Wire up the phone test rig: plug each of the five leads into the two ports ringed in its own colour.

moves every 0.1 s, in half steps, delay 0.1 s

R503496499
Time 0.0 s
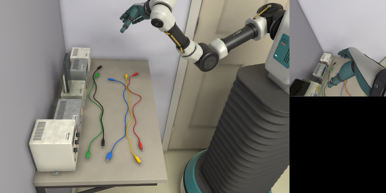C540 R492617498434575493495505600096t515488623i521606624m504606625r487607622l472604602e579639484

Rm500498500
Ri498500500m500481499r500489501l500498501
Ri496500500m500456485r500458494l502476507
Ri495500500m502445462r502437467l506446496
Rm502458456r503449447l507439468
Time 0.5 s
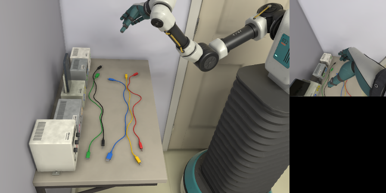C540 R492617498434575493495505600086t515488623i518605624m504573618r487578620l473590608e579639484

Ri498500500m502482469r502476456l505461455
Rr501496479l501489465
Rm500499494l500501483
Rt500501500i500499500m500500495r500501495
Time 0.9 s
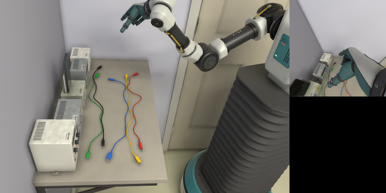C540 R492617498434575493495505600072t515488623i516605624m506544578r490539570l478539563e579639484

R508508507502504501500t500511501i500489501r500501496l501500497
R513526518501510503500t500514501i500488501
R519550533500516504500t500514499i499485495
R523568546502522505500t500511493i500486488
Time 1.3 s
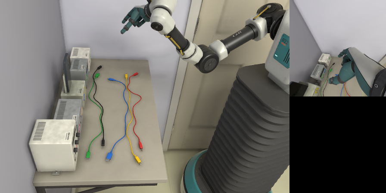C540 R494621501433574496499504600054t515499624i516594625m506544574r490540566l479539560e580642485

R526578553503526506500t500513485i500486483
R528580554503528506500t500511485i501490488
R528578554503528504500t501511489i501490494
R527580555503526504500t501513495i501490499
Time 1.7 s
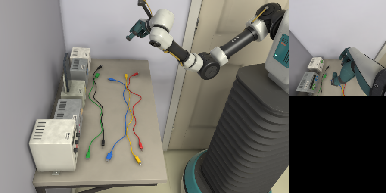C540 R499638513430571510518503598030t516515610i516576608m506544574r490540566l479539560e586654491

R527580555504526505500t501509498i500498499
R528580554504528505500t501507498i501496498m500500498r500500498l500500498
R528578554504528505500t501500500i501495500m501500500r500500499l500500499
R528580554504526505500t501504500i501496501m500500501
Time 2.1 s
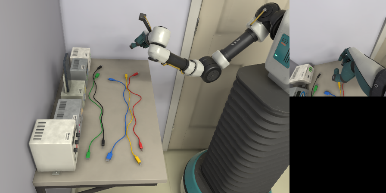C540 R505657527432568528539501592015t517526606i517568607m506544573r490540565l479539559e594666502

R526578553504526505500t500500501i500496501m500500501r500500501l500500501
R524576552503526504500t500503500
R521566545503522504500t500502500
R520556538504518502500t500506497i501493497m500500498r500500499l500500499
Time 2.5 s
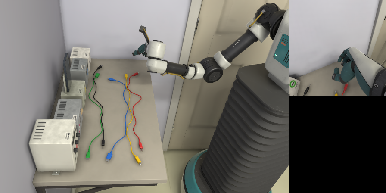C540 R509672537435565540553501585011t517528607i518565608m506544574r490540566l479539560e598670507

R514534524502512501500t500501500i500499500m500500501r500501500l501500500
Rt501504498i501496498m500500499r500500499l500500499
Rt500498501i499503501m500500501r500500501l500500501
hold
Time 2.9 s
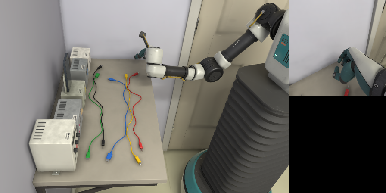C540 R511678542438564545559500581005t518532605i518561606m506543573r490540566l479539559e600672511

hold
R503496499
hold
R505494498
R505492498
hold
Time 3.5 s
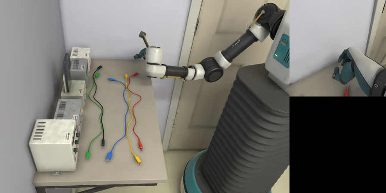C540 R511678542438564545559500581009t517530606i518564607m506543574r490540567l479539560e600672511

hold
hold
R501494498
R501482498e497484501
R503468499e500468500
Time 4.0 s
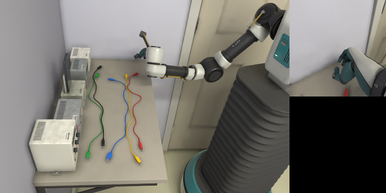C540 R511677542438565545559500581009t517530606i518564607m506543574r490540567l479539560e600671511

R503452499e500452500
R504446497e500448500
R504440497e498448499
R503448499e500450500
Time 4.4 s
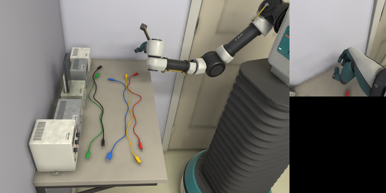C540 R511668542438564545559500581009t517530606i518564607m506543574r490540567l479539560e600664511

R503456499e502452501
R503458499e502452501
R503458499e502452501
R503456499e502452501
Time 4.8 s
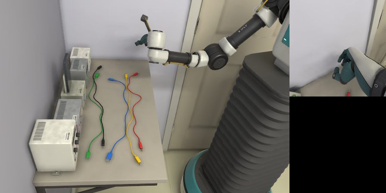C540 R511658542438564545559500581009t517530606i518564607m506543574r490540567l479539560e600653510

R503454499e500452500
R503454499e500454500
R503456499e500456500
R503462499e502458501
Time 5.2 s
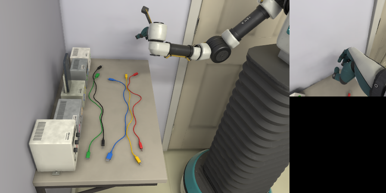C540 R511649542438564545559500581009t517530606i518564607m506543574r490540567l479539560e600644510

R503472499e502462501
Re502478501
R504494497
hold
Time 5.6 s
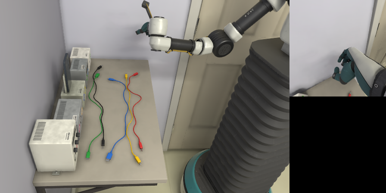C540 R511645542438564545559500581009t517530606i518564607m506543574r490540567l479539560e601636510

hold
hold
hold
B502499504
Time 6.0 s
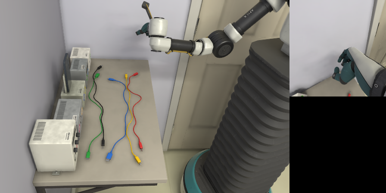C540 R511645542438564545559500581009t517530606i518564607m506543574r490540567l479539560e601637510

B505497513
B509495524
B513494534
B517492544
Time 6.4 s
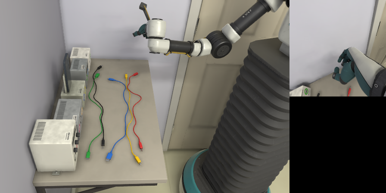C540 R506645535436564542555500584009t517530606i518564607m506543574r490540567l479539560e598637508

R497498496 B520490552
B523489561
B525488567
B528487572
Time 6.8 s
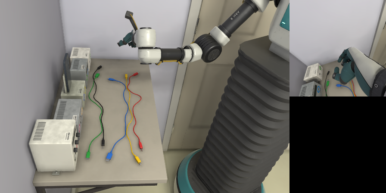C540 R486645504429564529538500592009t517530606i518564607m506543574r490540567l479539560e580636494

B530486577
B531486580
B531486582
B531486582
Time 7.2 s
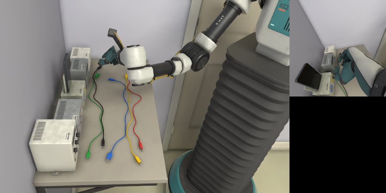C540 R470645461425564512516500599009t517530606i518564607m506543574r490540567l479539560e564636473

B532486582
B531486580
B529486575
B527487571
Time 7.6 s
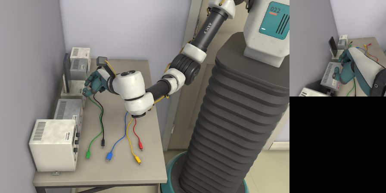C540 R464645420424564496495500600009t517530606i518564607m506543574r490540567l479539560e555636455

B525488565
B522490558
B519491549
B515493540
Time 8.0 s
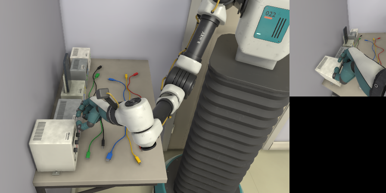C540 R466645384426564482477500597009t517530606i518564607m506543574r490540567l479539560e549637434

B511494531
B507496521
B504498510
hold
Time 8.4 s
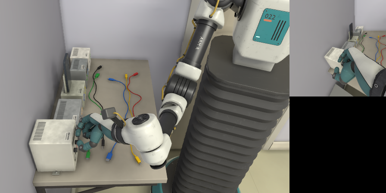C540 R470645368427564476469500595009t517530606i518564607m506543574r490540567l479539560e548637423

hold
hold
hold
hold
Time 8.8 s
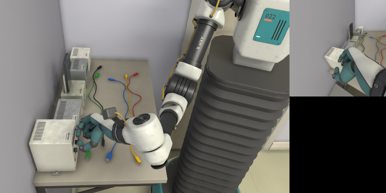C540 R470645368427564476469500595009t517530606i518564607m506543574r490540567l479539560e548637423

R520502509501502498500
R542510518501504494500
R555532532504508488500
R553554545504512484500
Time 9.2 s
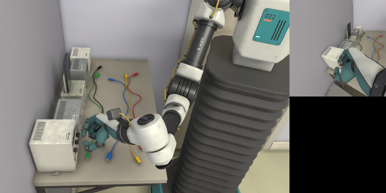C540 R476648372430568479471500596009t517530606i518564607m506543574r490540567l479539560e551639425

R540572553506516480500
R521580554505518478500
R505582555506518476500
R491580554504518475500
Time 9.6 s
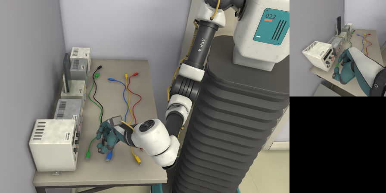C540 R482663382437577488482500598009t517530606i518564607m506543574r490540567l479539560e553642430

R473578551504518472500
R457574547504516472500
R447564535502512476500
R446558525500510479500
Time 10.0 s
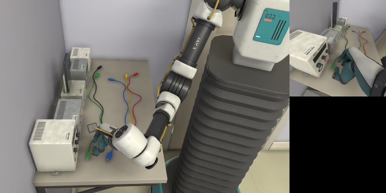C540 R474682393454589498494500600009t517530606i518564607m506543574r490540567l479539560e543641434

R458546514500506487500
R474538506
R490530501
R497526501
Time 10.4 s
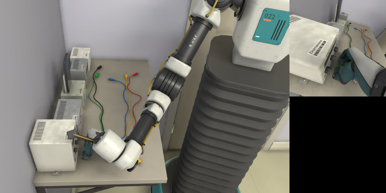C540 R467691395459591499497500600009t517530606i518564607m506543574r490540567l479539560e538637431

R500522500498500499500
R499518502
R499514502
R502510501
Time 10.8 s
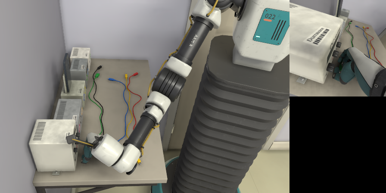C540 R467697395460592499497500600009t517530606i518564607m506543574r490540567l479539560e538636428

R509504500
R518498501
R530496503
R537496504
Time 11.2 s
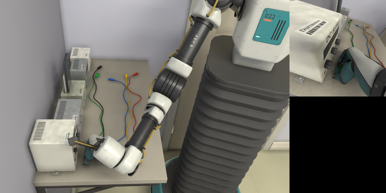C540 R469698395460592499497500600009t517530606i518564607m506543574r490540567l479539560e539636428

R537496504
R530494503
R517488502
R504478502
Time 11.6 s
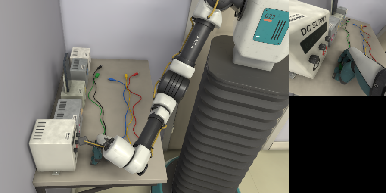C540 R475697395460592499497500600009t517530606i518564607m506543574r490540567l479539560e543640432

R497472501
R497470501
R500480500
R502490501
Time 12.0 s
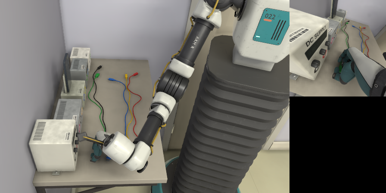C540 R475693395460591499497500600009t517530606i518564607m506543574r490540567l479539560e542640433

hold
hold
R511474501501496503500
R520456504501494507500
R524458506498486517500
